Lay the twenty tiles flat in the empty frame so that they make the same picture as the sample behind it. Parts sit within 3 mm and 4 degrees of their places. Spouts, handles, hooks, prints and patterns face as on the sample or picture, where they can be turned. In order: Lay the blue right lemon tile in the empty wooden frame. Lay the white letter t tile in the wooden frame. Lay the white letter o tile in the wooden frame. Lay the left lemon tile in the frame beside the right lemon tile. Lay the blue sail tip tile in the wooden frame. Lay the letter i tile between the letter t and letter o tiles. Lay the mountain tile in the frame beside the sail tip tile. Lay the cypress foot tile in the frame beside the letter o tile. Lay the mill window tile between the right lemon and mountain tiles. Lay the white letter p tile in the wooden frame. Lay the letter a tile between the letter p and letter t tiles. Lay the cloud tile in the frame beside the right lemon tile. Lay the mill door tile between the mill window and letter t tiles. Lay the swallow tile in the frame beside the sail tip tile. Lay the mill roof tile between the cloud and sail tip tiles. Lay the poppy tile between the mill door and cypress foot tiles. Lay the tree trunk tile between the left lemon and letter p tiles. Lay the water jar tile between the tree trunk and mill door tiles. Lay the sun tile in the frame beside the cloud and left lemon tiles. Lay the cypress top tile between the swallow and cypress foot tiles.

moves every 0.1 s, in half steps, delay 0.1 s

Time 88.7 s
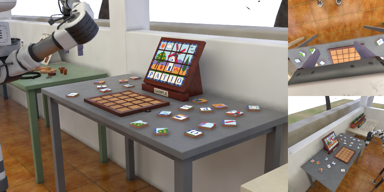C515 R425557648499600500435499576110e452523565

hold
B504501499
B515505497
B529510494
B543515492
B553518490
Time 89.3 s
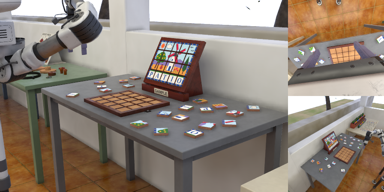C515 R430557654500600500436499577110e455523568

B558519489
B559519489
B555518490
B547516491
B534512493
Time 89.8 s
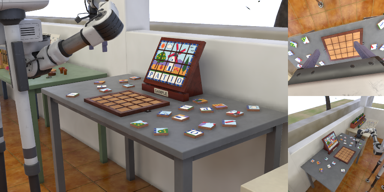C515 R451557678499600500439499579110e473523593

B520507496
hold
hold
hold
hold
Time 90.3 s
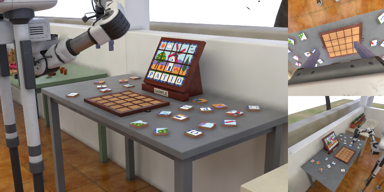C515 R455557681499600500439499580110e476523596

hold
hold
hold
R510516485
R520534468500500500460
R531550451500498500460
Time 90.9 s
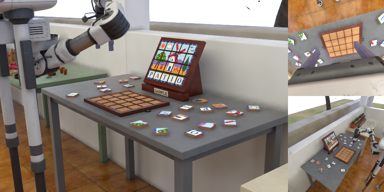C515 R456559679499600500439499580110e476526593

R537560443500498500460e481538426
R541568436500498500460e465528414
R542570430e462538414
R544572428500498500500e456536417
R544572431e450526423
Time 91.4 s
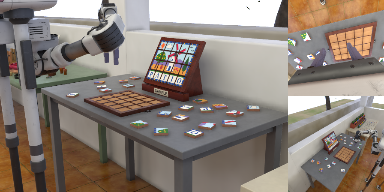C515 R465573665499600501438499579064e471534577

R544570431e452532431
R544570431498498499500e459550438
R545572429e458558443
R545572429500498500500e456554450
R544572431500498500500
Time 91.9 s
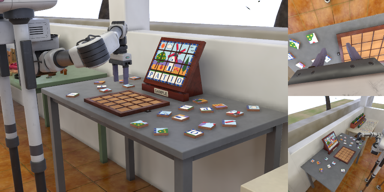C515 R476592648499600500437499578064e460545559

R544572431
R544572431
R544570431498498499500
R542566434
R538560441
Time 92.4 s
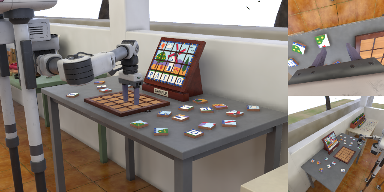C515 R489612628499600500436499577064e446560547

R529548455
R522532469
R511516483500498500500
R504506493
hold
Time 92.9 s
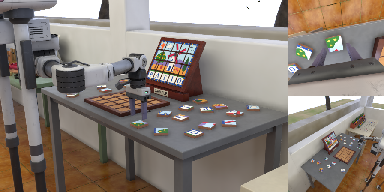C515 R495621619499600500435499576064e443563545

hold
R503518499500502500500
R505534496500504500500
R502532497
R501518498
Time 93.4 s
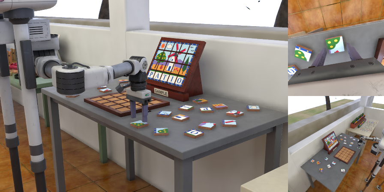C515 R495625619499600500436499577064e443565545

R500512500
R500512500
R500510500
hold
hold
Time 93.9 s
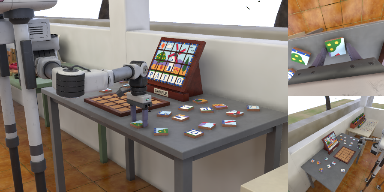C515 R496629619499600500436499577064e443567545

R500500500500500500485
hold
hold
hold
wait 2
R499476502500502500493
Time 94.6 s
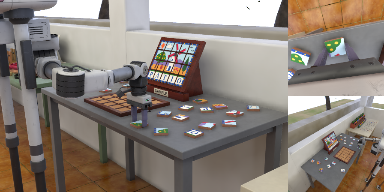C515 R496629619499600500436499577055e443567545

R498452506500504500504
R494440532500514500500
R487446561500526500500e543484525
R482464584500536500500e557490534
R481480590500540500500
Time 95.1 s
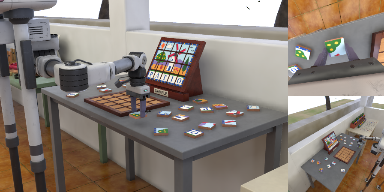C515 R494618627499600500447500585055e450562549

R480492594500540500500
R481496592501540498500
R481500592501542498500
R481500592503542499500
R480500594502542501500
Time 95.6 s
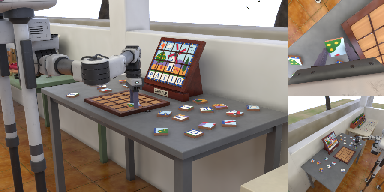C515 R488616651500600500480500598055e467560564

R480500594502540501500
R480498594500540500500
R481498592500542500500e552500586
R481498592501542498500e547504587
R481500592503542499500
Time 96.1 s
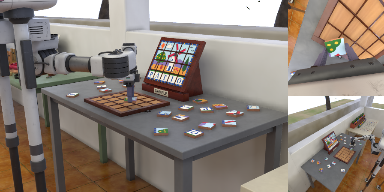C515 R484616672500600500513500599055e479559581

R480498594503540499500
R480498594500540500500
R480500594500542500500
R481500592500542500500
R480500591503540499500
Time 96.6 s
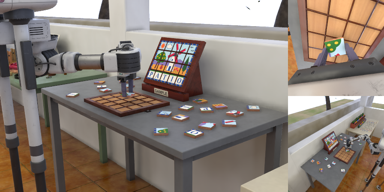C515 R478616699500600500551500586055e488559610

R480500591503540499500
R480506587500538500500
R483512579500536500500
R487518561500528500500
R492520542503518499500
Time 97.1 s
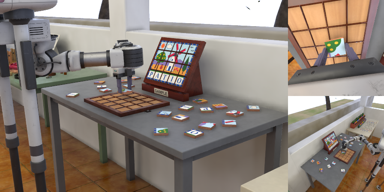C515 R473618719500600500574500567055e489558629

R496514521
R498504506500504500500
hold
R500498500500500500500
R500502500
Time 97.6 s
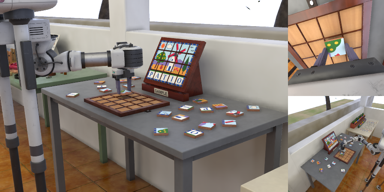C515 R472620724500600500580500560055e489560635

R499512497
R498522496
R498522496
R499518497500500500510
R500510500500500500506
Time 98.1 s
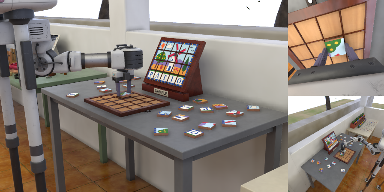C515 R472624724500600501580499560055e489562634

R500504500e500508500
Re500506500
hold
hold
hold
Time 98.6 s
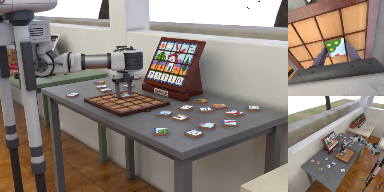C515 R472625724500600501580499560061e489563634

hold
R497480505
R492460516500502500504
R476458544500508500500
R461474572500514500500
R451488592500518500500
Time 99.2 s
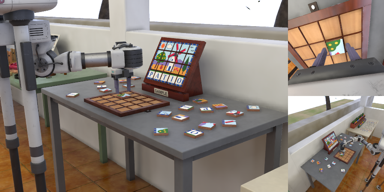C515 R470619727500600501581499558061e488560638

R447494597500520500500
R446498599500520500500
R446500599500520500500
R446500599501520498500
R446500599503520499500
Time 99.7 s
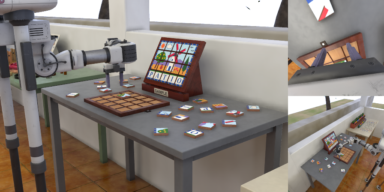C515 R455618754500600500591500542065e478558669

R446500599503520499500
R448502600500520500500
R448502600500520500500
R446504599500520500500
R451512592503518499500
